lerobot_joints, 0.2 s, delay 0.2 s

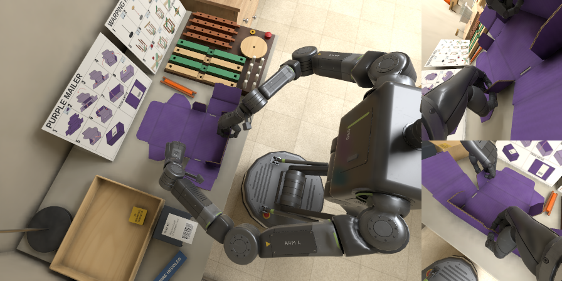R joints 43 30 -61 107 38 -69 62, 428 -23 39, -21 32 -92, 97 17 -16, 0, tips 19 36 105, 20 50 106, 7 46 62, -11 44 56, -22 42 51. L joints 66 26 -76 54 107 -47 -82, 617 111 31, 31 -6 -95, -6 99 -9, 0, tips 17 -36 107, 19 -53 109, 6 -43 74, -10 -40 66, -21 -39 60. Torso joints 322. Base. Camera 400 316 999, 9 -30 -95, -95 -30 0
{"right_j1.pos": 42.5, "right_j2.pos": 30.5, "right_j3.pos": -61.1, "right_j4.pos": 107.2, "right_j5.pos": 38.2, "right_j6.pos": -69.4, "right_j7.pos": 61.9, "right_grip.pos": 0, "right_thumb_x.pos": 18.7, "right_thumb_y.pos": 35.8, "right_thumb_z.pos": 105.2, "right_index_x.pos": 19.5, "right_index_y.pos": 50.3, "right_index_z.pos": 106.1, "right_middle_x.pos": 6.5, "right_middle_y.pos": 46.1, "right_middle_z.pos": 61.9, "right_ring_x.pos": -10.5, "right_ring_y.pos": 44.1, "right_ring_z.pos": 55.7, "right_little_x.pos": -21.8, "right_little_y.pos": 41.6, "right_little_z.pos": 50.8, "left_j1.pos": 66.0, "left_j2.pos": 25.7, "left_j3.pos": -76.1, "left_j4.pos": 54.1, "left_j5.pos": 107.1, "left_j6.pos": -47.0, "left_j7.pos": -82.1, "left_grip.pos": 0, "left_thumb_x.pos": 17.5, "left_thumb_y.pos": -36.1, "left_thumb_z.pos": 106.9, "left_index_x.pos": 19.2, "left_index_y.pos": -53.0, "left_index_z.pos": 108.6, "left_middle_x.pos": 6.3, "left_middle_y.pos": -43.3, "left_middle_z.pos": 74.1, "left_ring_x.pos": -9.8, "left_ring_y.pos": -40.1, "left_ring_z.pos": 66.3, "left_little_x.pos": -21.5, "left_little_y.pos": -39.0, "left_little_z.pos": 59.8, "t1.pos": 322.3, "forward.pos": 0.0, "left.pos": 0.0, "turn_left.pos": 0.0}

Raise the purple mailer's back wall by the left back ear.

{"right_j1.pos": 42.0, "right_j2.pos": 30.5, "right_j3.pos": -61.4, "right_j4.pos": 106.6, "right_j5.pos": 37.9, "right_j6.pos": -69.0, "right_j7.pos": 61.9, "right_grip.pos": 0, "right_thumb_x.pos": 20.4, "right_thumb_y.pos": 57.1, "right_thumb_z.pos": 92.5, "right_index_x.pos": 23.5, "right_index_y.pos": 35.3, "right_index_z.pos": 95.1, "right_middle_x.pos": 6.5, "right_middle_y.pos": 45.4, "right_middle_z.pos": 62.5, "right_ring_x.pos": -10.3, "right_ring_y.pos": 43.1, "right_ring_z.pos": 56.7, "right_little_x.pos": -21.4, "right_little_y.pos": 41.6, "right_little_z.pos": 51.1, "left_j1.pos": 65.7, "left_j2.pos": 29.3, "left_j3.pos": -77.4, "left_j4.pos": 62.0, "left_j5.pos": 103.7, "left_j6.pos": -42.7, "left_j7.pos": -78.3, "left_grip.pos": 0, "left_thumb_x.pos": 20.4, "left_thumb_y.pos": -55.7, "left_thumb_z.pos": 94.0, "left_index_x.pos": 23.1, "left_index_y.pos": -35.3, "left_index_z.pos": 94.4, "left_middle_x.pos": 6.3, "left_middle_y.pos": -43.3, "left_middle_z.pos": 71.1, "left_ring_x.pos": -9.8, "left_ring_y.pos": -40.1, "left_ring_z.pos": 63.3, "left_little_x.pos": -20.5, "left_little_y.pos": -39.0, "left_little_z.pos": 56.8, "t1.pos": 322.0, "forward.pos": 0.0, "left.pos": -0.1, "turn_left.pos": 0.0}
